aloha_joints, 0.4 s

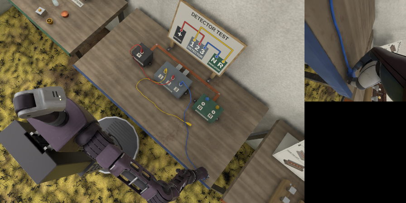R joints 2 79 -62 70 -28 -27 96, 295 -651 12, -6 -64 -77, 100 -9 0, 5, tips 13 25 104, 13 49 105, 5 36 62, -9 34 55, -18 33 50. Torso joints 768. Base. Camera 178 -332 1204, 21 17 -96, 67 -74 1
[0.042, 1.386, -1.075, 1.225, -0.496, -0.468, 1.675, 0.06, 0.013, 0.025, 0.104, 0.013, 0.049, 0.105, 0.005, 0.036, 0.062, -0.009, 0.034, 0.055, -0.018, 0.033, 0.050, 0.768, 0.000, 0.000, 0.000]

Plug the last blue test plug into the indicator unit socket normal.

[0.039, 1.441, -1.073, 1.305, -0.448, -0.498, 1.664, 0.00, 0.014, 0.037, 0.101, 0.015, 0.039, 0.102, 0.006, 0.036, 0.057, -0.009, 0.034, 0.052, -0.017, 0.033, 0.046, 0.768, 0.000, 0.000, 0.000]
